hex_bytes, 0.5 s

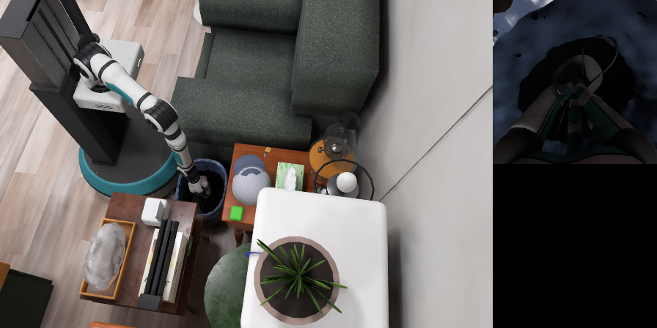R -219 1834 671, 27 94 -21, -94 30 15, 0, tips 0 -7 148, 8 -4 151, 6 6 151, -3 4 150, -9 -5 147. Camera 2089, 0 91 42, 100 0 0

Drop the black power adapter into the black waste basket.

7B28A29D6800800800AEC800800800800800800800800800800800800800800800
